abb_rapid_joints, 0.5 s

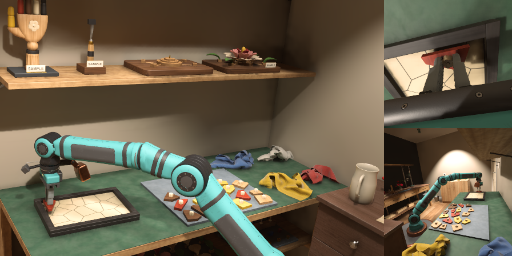R joints -37 41 54 0 85 132, 842 592 64, 0 0 -100, 100 -8 0, 17. Camera -676 1107 896, 76 -58 -30, -58 -81 10
MoveAbsJ [-37.1,41.3,53.7,0.1,84.9,131.6], vmax, fine, tool0;
g_MoveTo 17.0;

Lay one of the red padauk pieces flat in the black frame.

MoveAbsJ [-37.2,41.0,55.6,-0.1,83.0,132.4], vmax, fine, tool0;
g_MoveTo 0.0;
